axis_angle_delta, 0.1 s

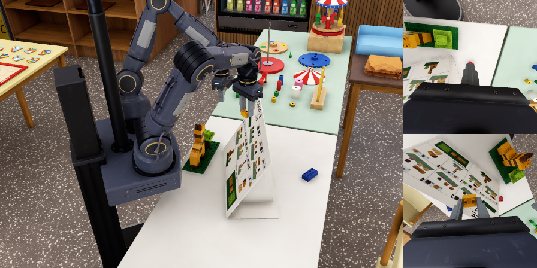R 428 -151 310, 0 0 -100, -30 95 0, 31. L 439 134 204, 0 0 -100, 64 77 0, 0. Base. Camera -112 -1301 1118, 24 78 -58, 94 -33 -5

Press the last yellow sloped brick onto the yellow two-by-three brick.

right position: -3.1 4.5 -0.4; rotation: 0.08 0.01 1.00 6.5; gripper: 0.0
left position: 0.0 0.0 0.0
base: 0.0 0.0 0.0
